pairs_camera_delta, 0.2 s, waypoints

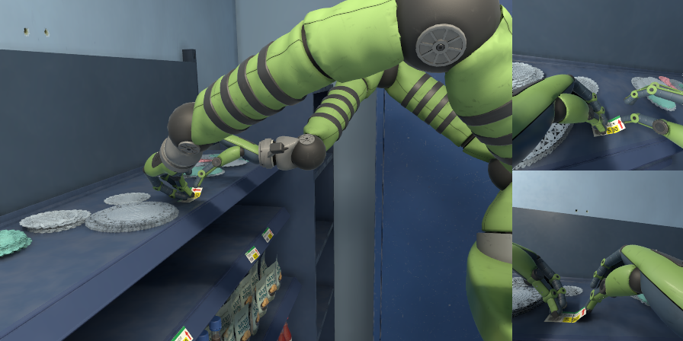R -133 12 949, -79 61 -1, -58 -76 29, 24, tips 16 22 147, 23 61 144, 6 61 144. L -143 44 887, 23 55 80, 95 3 -30, 0, tips 15 -35 146, 23 -45 144, 6 -44 143. Camera 1382, -4 -98 -20

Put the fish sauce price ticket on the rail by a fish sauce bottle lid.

R: position x=-1 y=-1 z=-5 rotation rx=-5.5 ry=-0.1 rz=+1.6 grip=+4 thumb thumb_x=+3 thumb_y=-7 thumb_z=-1 index index_x=+0 index_y=+0 index_z=+0 middle middle_x=-1 middle_y=+0 middle_z=+1 | L: position x=+0 y=+4 z=-1 rotation rx=-0.1 ry=+0.1 rz=-0.1 thumb thumb_x=+0 thumb_y=-4 thumb_z=+0 index index_x=+0 index_y=+2 index_z=-1 middle middle_x=+0 middle_y=+0 middle_z=+0
